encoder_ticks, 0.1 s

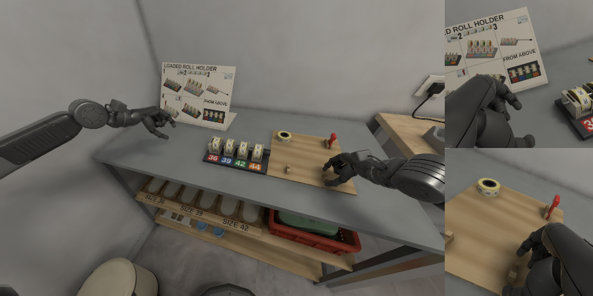R joints 80 66 -72 116 -122 56 -113, 541 -234 852, 9 34 -94, 99 -9 7, 30, tips 14 15 125, 15 78 126, 6 43 74, -10 40 66, -21 39 59. L joints 105 81 -89 104 101 -39 22, 550 329 958, 20 -47 -86, -96 7 -26, 26, tips 15 -18 124, 15 -75 125, 7 -43 74, -10 -41 66, -21 -39 60. Torso joints 180. Base. Camera 164 22 1267, 71 20 -67, 23 -97 -4
2959,2803,1232,3366,655,2680,759,30,14,15,125,15,78,126,6,43,74,-10,40,66,-21,39,59,3245,2968,1039,3236,3192,1608,2295,26,15,-18,124,15,-75,125,7,-43,74,-10,-41,66,-21,-39,60,180,0,0,2048

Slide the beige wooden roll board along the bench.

2969,2806,1209,3366,648,2667,767,30,15,16,125,15,78,126,6,43,74,-10,40,66,-21,39,59,3245,2968,1039,3236,3192,1608,2295,25,15,-19,124,15,-75,125,7,-43,74,-10,-41,65,-21,-39,60,180,0,0,2048
